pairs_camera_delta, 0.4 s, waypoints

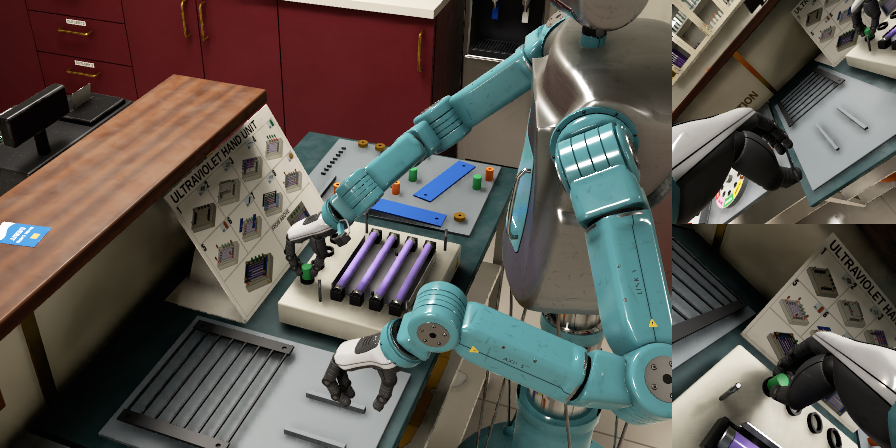R -57 89 1625, 1 83 56, -92 -21 33, 12, tips 14 33 124, 24 59 125, 7 61 125. L 39 250 1176, 2 83 56, 94 18 -29, 30, tips 15 -24 124, 23 -69 125, 7 -70 125. Base. Camera 1070, -2 -83 -56

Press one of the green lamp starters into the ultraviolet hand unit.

R: position x=+4 y=+15 z=+13 rotation rx=+0.3 ry=+0.5 rz=-0.4 grip=-12 thumb thumb_x=+4 thumb_y=+23 thumb_z=-8 index index_x=-2 index_y=-12 index_z=-4 middle middle_x=-1 middle_y=-11 middle_z=-5 | L: position x=-1 y=+0 z=+0 rotation rx=+0.1 ry=-0.2 rz=+0.3 grip=-1 thumb thumb_x=+0 thumb_y=-1 thumb_z=+0 index index_x=+0 index_y=+0 index_z=+0 middle middle_x=+0 middle_y=+0 middle_z=+0 | base forward=+0 left=+0 turn_left=+0.0
